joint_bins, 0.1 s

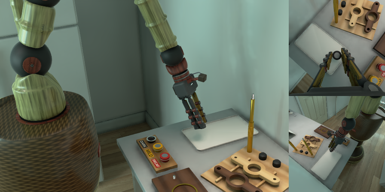R joints -15 21 37 101 107 -17 116, 591 66 856, 33 -21 -92, -53 -85 1, 33. Torso joints 258. Camera 366 -1098 1584, 2 89 -46, 100 -6 -8

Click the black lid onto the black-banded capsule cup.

127 112 145 131 113 130 140 55 128
